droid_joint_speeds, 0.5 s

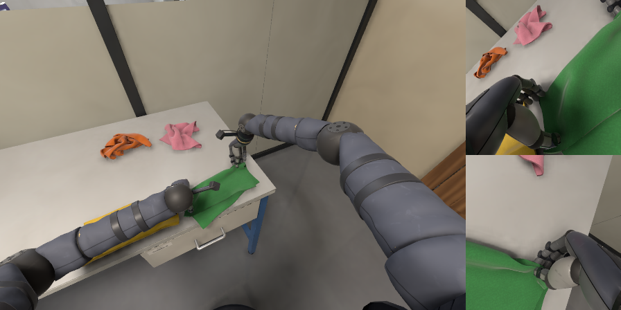R joints 81 15 -110 47 98 -52 21, 663 -125 827, -38 -1 -92, 90 21 -37, 2, tips 17 40 124, 24 58 126, 4 57 126, -12 51 122, -27 53 110. L joints 46 28 -73 105 12 -87 82, 524 84 820, 4 0 -100, -98 -20 -4, 70, tips 16 -5 125, 21 -90 125, 4 -89 125, -13 -89 122, -28 -91 109. Torso joints 713. Base. Head -10 45. Camera 130 -14 1427, 70 -12 -71, -17 -98 0

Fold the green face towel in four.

[0.00, 0.00, 0.00, 0.00, 0.00, 0.00, 0.00, 1.00, 0.000, 0.000, 0.000, 0.000, 0.000, 0.000, 0.000, 0.000, 0.000, 0.000, 0.000, 0.000, 0.000, 0.000, 0.000, 0.00, -0.01, 0.00, 0.00, -0.01, -0.03, 0.02, 0.16, -0.002, 0.006, -0.001, 0.000, 0.000, 0.000, 0.000, -0.003, 0.000, 0.000, -0.002, 0.000, -0.001, -0.003, -0.002, 0.000, 0.000, 0.000, 0.000, 0.00, 0.00]
